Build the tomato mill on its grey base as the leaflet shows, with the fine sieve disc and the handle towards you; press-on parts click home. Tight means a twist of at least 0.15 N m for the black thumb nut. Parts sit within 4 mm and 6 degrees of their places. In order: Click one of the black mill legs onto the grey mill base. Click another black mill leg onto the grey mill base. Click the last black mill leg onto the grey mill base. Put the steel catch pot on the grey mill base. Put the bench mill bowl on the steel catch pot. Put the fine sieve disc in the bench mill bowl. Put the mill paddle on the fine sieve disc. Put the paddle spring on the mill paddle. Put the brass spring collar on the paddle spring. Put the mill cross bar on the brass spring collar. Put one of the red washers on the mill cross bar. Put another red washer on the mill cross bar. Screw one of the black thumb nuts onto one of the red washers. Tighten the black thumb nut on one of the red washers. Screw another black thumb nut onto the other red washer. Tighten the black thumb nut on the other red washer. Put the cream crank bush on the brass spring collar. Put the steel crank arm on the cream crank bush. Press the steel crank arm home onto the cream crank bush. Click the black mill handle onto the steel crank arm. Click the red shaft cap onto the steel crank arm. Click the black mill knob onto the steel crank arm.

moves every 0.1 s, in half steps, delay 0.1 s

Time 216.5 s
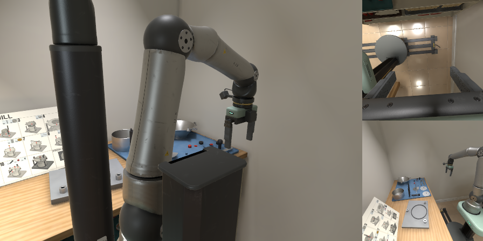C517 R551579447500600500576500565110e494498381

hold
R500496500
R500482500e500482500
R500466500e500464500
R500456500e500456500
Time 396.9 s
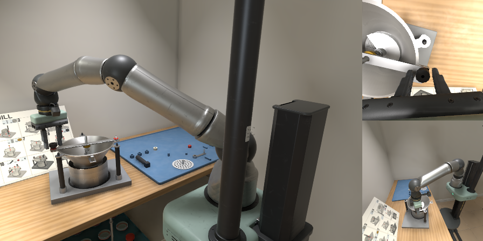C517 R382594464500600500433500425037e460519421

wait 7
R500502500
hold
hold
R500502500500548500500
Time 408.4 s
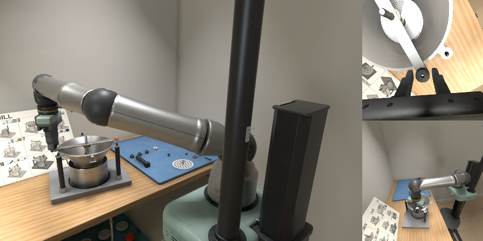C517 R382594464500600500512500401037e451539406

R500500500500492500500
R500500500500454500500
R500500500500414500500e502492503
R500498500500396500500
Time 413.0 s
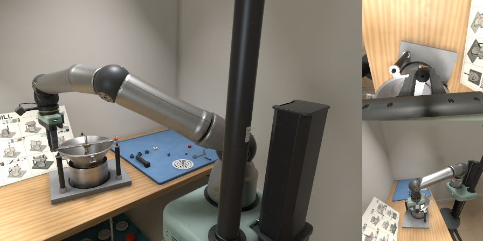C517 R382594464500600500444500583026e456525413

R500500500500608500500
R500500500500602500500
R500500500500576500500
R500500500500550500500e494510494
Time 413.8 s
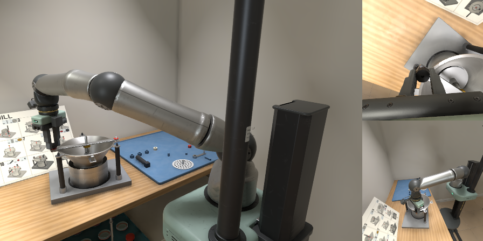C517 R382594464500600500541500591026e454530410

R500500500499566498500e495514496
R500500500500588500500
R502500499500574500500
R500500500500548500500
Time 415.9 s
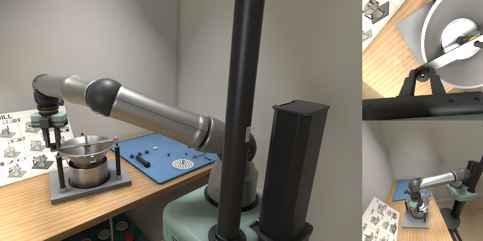C517 R382594464500600500600500508026e453533408

R500500500500502500513
hold
hold
hold
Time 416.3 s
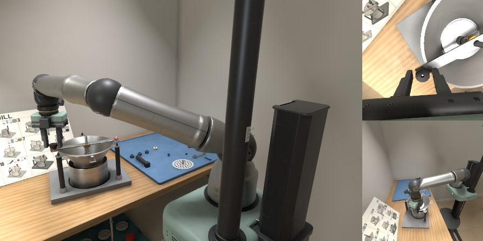C517 R382594464500600500600500507039e453533408

hold
hold
R500500500500500500461
hold
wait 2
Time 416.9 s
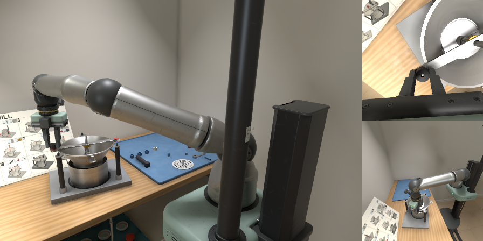C517 R382594464500600500600500507026e453533408

R500500500500508500500
R500500500500524500500
R500500500500536500500
R500500500500540500500e497510495
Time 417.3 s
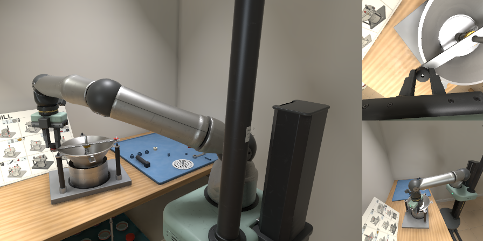C517 R382594464500600500600500491026e452534408

R500500500500540500500
R500500500500540500500
R500500500500534500500
R502500499500524500500
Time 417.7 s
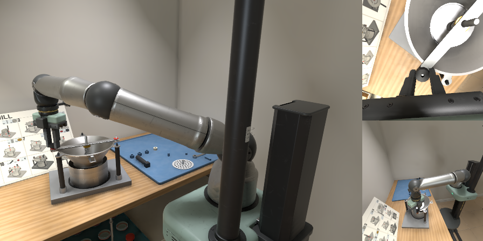C517 R381594464500600500594500465026e452535407

R502500499500518500500
R500500500500516500500
R501500502500516500500
R503500501500516500500
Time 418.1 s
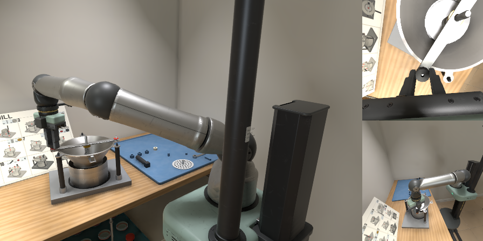C517 R381594464500600500589500455026e452535407

R503500501500514500500
R500500500500496500500
hold
hold
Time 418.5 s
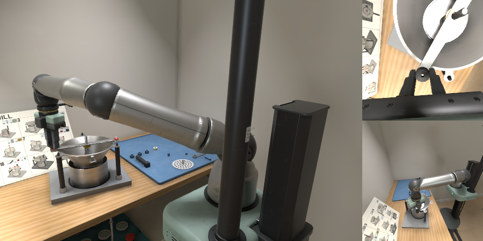C517 R381594464500600500588500453026e452535407

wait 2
R500500500500504500500
R500500500500508500500
R500500500500508500500
hold
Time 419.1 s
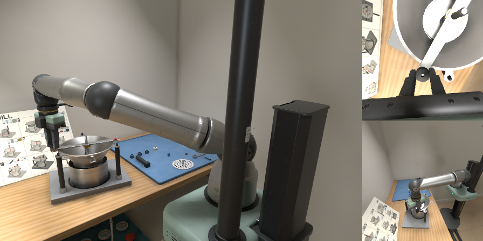C517 R381594464500600500588500452026e452535407

hold
R500500500500504500513
hold
hold
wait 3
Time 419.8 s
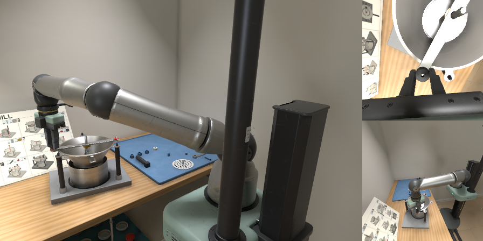C517 R381594464500600500587500451034e452535407

hold
hold
hold
hold
R503476501
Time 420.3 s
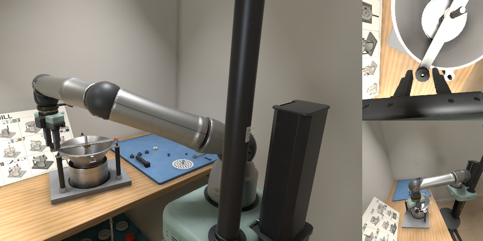C517 R381594464500600500587500450039e452535407

R507454505
R527442519500502500500
R548446535e515466498
R569462548500504500500e517466493
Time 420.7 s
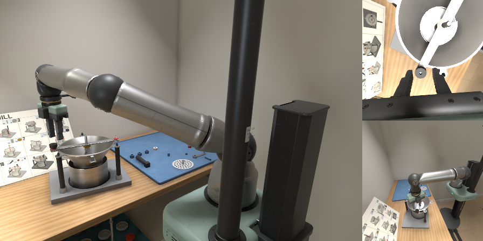C517 R387583468499600500586501449039e455528408

R580482556500506500500e516468496
R585498560e514472501
R586506562499504498500e512478505
R586512562499506498500e509482511
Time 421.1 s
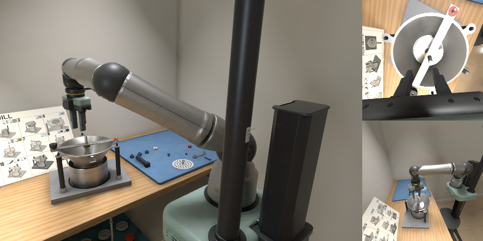C517 R406581481499600500584500446039e458522408

R586516562502506499500e508484514
R586516562502504499500e506488519
R585516560500504500500e505490525
R585516560500506500500e506488531
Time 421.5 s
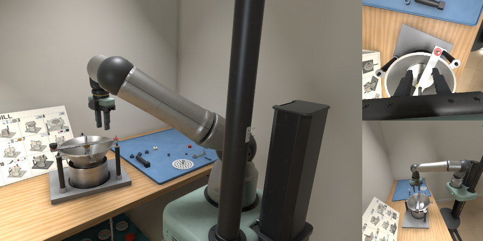C517 R425585495499600500582501443039e460519412

R585514560501506497500e505492536
R585516560501504497500e503496542
R586516562500504500500e505496545
R586516562500506500500e507496549
